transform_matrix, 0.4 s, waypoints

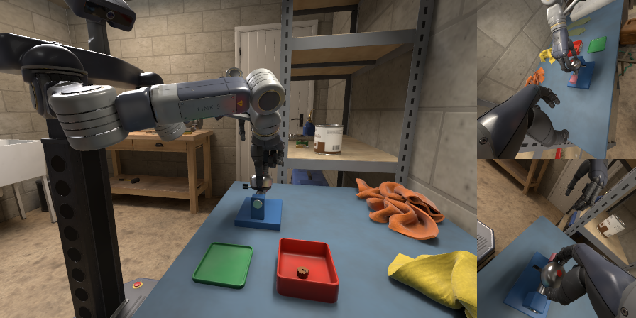R 584 -142 106, 0 -1 -100, 1 100 -1, 50, tips 14 15 124, 24 80 125, 6 80 125, -10 40 62, -21 40 55. L 521 80 183, 0 0 -100, -71 70 0, 55, tips 15 -12 124, 24 -82 125, 6 -82 126, -10 -40 66, -21 -39 59. Base. Camera 637 -708 279, -19 96 -21, 98 19 -1
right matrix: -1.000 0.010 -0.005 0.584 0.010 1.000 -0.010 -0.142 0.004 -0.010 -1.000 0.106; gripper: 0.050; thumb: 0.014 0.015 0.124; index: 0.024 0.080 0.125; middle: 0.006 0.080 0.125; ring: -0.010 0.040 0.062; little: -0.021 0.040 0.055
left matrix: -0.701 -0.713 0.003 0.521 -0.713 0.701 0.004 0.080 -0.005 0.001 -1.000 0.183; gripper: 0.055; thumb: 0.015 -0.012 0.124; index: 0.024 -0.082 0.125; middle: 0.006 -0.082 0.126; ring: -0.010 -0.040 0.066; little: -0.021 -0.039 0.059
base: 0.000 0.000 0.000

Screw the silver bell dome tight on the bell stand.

right matrix: -0.703 0.711 0.001 0.584 0.711 0.703 -0.003 -0.143 -0.002 -0.001 -1.000 0.107; gripper: 0.035; thumb: 0.017 0.044 0.118; index: 0.023 0.062 0.123; middle: 0.006 0.061 0.120; ring: -0.010 0.041 0.057; little: -0.021 0.041 0.052
left matrix: -0.701 -0.713 0.003 0.521 -0.713 0.701 0.005 0.080 -0.006 0.001 -1.000 0.183
